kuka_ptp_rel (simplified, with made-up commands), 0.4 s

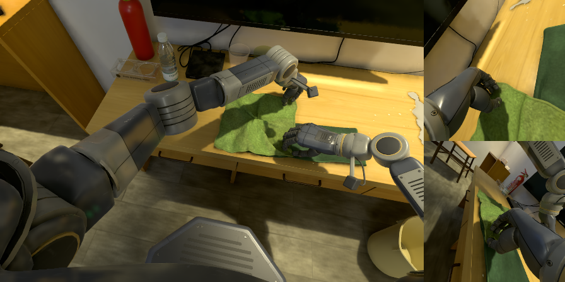R joints 78 53 -99 94 101 -51 -70, 445 -166 525, 16 27 -95, 32 89 31, 18, tips 15 30 124, 21 63 125, 4 64 125, -13 64 122, -28 66 109. L joints -17 69 -65 28 57 -46 3, 639 -153 530, 0 0 -100, -77 64 0, 20, tips 15 -29 124, 21 -64 126, 4 -64 126, -12 -65 122, -27 -66 109. Torso joints 260. Camera 99 12 1104, 49 10 -87, 20 -98 0

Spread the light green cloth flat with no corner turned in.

R: PTP_REL {A1 0.05, A2 -0.35, A3 -0.13, A4 -0.44, A5 -0.01, A6 -0.04, A7 -0.50}
R: GRIP(19.2)
R: SET_thumb({thumb_x -1.1, thumb_y 0.2, thumb_z 0.6})
L: PTP_REL {A1 -1.92, A2 -0.68, A3 0.96, A4 -4.09, A5 0.92, A6 2.42, A7 -2.44}
L: GRIP(20.2)
